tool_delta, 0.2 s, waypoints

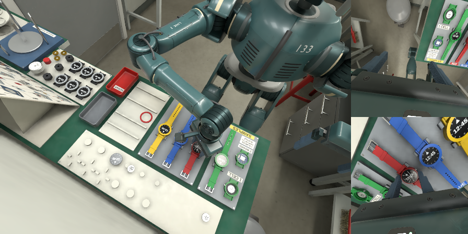R 135 598 202, 0 100 1, -44 -1 90, 45. L 428 443 132, 0 100 0, -86 0 51, 110. Base. Camera 622, 8 88 46, 100 -9 0

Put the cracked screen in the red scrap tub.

R500500500500500500493
